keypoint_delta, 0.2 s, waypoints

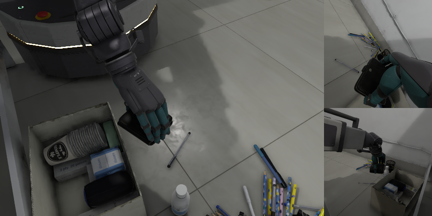R -44 432 324, -9 99 -9, 77 2 -64, 93, tips 15 -11 121, 21 102 120, 4 101 123, -13 101 119, -28 96 102. Camera 622, -2 77 64, 100 2 0

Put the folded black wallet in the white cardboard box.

R471501471513499508474500499t499513501i499491502m501492501r501494501l500500500
